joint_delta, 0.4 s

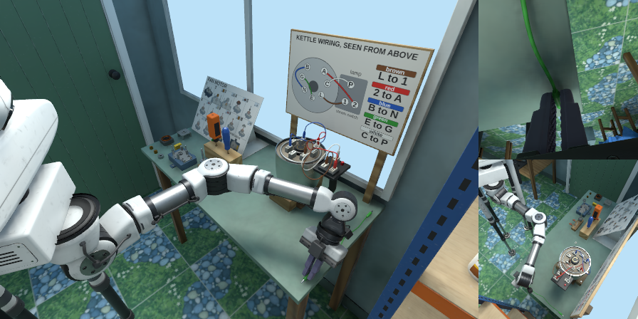R joints -32 88 90 73 66 100 111, 762 -99 25, -43 -20 -88, 43 -90 -1, 7. Torso joints 559. Base. Camera 503 -428 726, 19 78 -60, 96 -27 -5

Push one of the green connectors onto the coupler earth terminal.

R414585451661510489421493 B500500500
